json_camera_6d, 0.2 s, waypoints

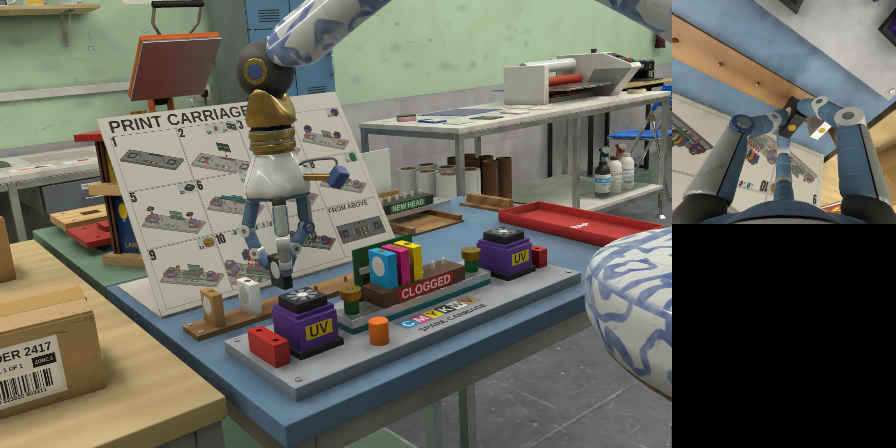R -69 50 882, 8 97 24, -81 21 -55, 20, tips 0 -2 144, 23 13 145, -23 12 145. Base. Camera 304, -8 -97 -24
{"arm": {"position": [-0.069, 0.050, 0.882], "rotation": [0.586, 0.150, -0.797, -0.807, 0.205, -0.554], "gripper": 0.020, "thumb": [0.000, -0.002, 0.144], "index": [0.023, 0.013, 0.145], "middle": [-0.023, 0.012, 0.145]}, "base": [0.000, 0.000, 0.000]}

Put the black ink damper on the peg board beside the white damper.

{"arm": {"position": [-0.069, 0.055, 0.883], "rotation": [0.586, 0.153, -0.796, -0.807, 0.204, -0.555], "gripper": 0.005, "thumb": [0.000, 0.015, 0.132], "index": [-0.005, -0.001, 0.129], "middle": [0.005, -0.001, 0.129]}, "base": [0.000, 0.000, 0.000]}
